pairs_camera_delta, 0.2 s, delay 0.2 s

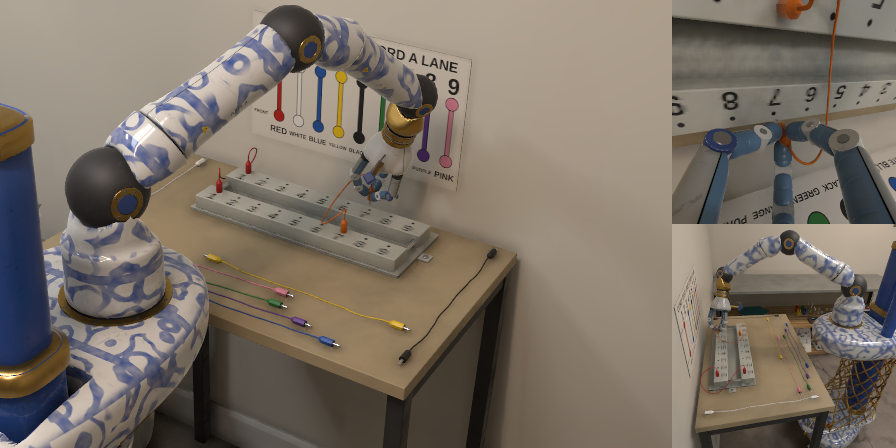R 67 -62 1878, -27 61 74, -51 -74 43, 7, tips 0 -11 144, 10 5 144, -11 5 144. Base. Camera 940, 5 -87 -49

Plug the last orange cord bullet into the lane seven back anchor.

position x=-1 y=+8 z=+5 rotation rx=-1.0 ry=+0.2 rz=-0.4 grip=-2 thumb thumb_x=+0 thumb_y=+13 thumb_z=-7 index index_x=-24 index_y=-9 index_z=-16 middle middle_x=+25 middle_y=-9 middle_z=-16 | base forward=+0 left=+0 turn_left=+0.0
